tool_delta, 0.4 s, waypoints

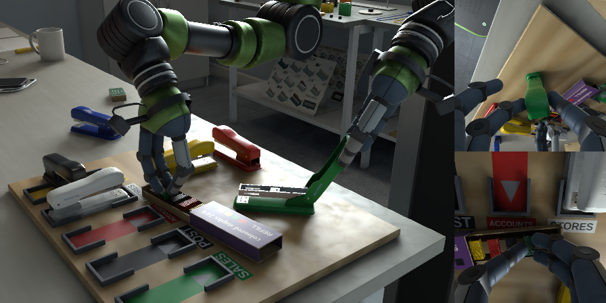R -92 368 717, 0 100 0, -70 0 72, 5, tips 0 -12 145, 12 10 146, -12 10 146. L 174 292 678, -38 92 12, -42 -6 -91, 36, tips 0 28 148, 12 -41 147, -12 -9 146. Camera 1160, 0 40 92, 100 1 0

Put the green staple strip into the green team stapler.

R500500500500499500499t500502500i500498500m500498500 L500501499500500500482t500486495i500500500m500509496
